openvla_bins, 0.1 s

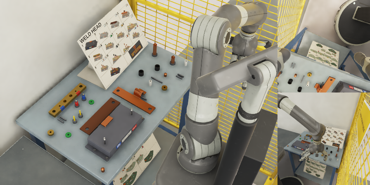R 427 -110 1604, 0 67 74, -23 72 -65, 121, tips 0 -75 176, 30 125 157, 0 69 178, -30 125 157. Camera 1446, 0 -66 -75

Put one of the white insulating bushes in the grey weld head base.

112 123 134 127 119 117 175 128 130 128 128 128 128 128 125 128 128 128 128
